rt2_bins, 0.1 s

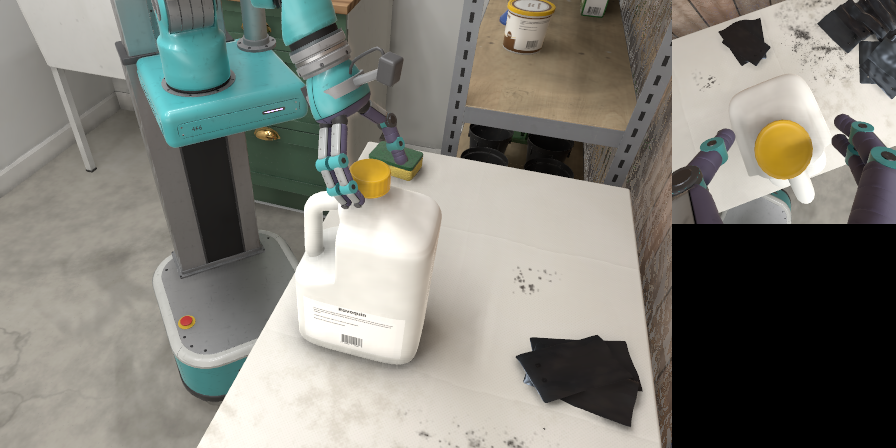R 674 63 269, 47 24 -85, 46 -89 0, 83, tips 0 -49 122, 10 48 123, -10 48 123. Camera 1078 -180 606, -68 33 -66, 43 90 0

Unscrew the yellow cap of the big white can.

0 128 128 128 128 128 128 62 128 131 128 128 125 128 128 125 128
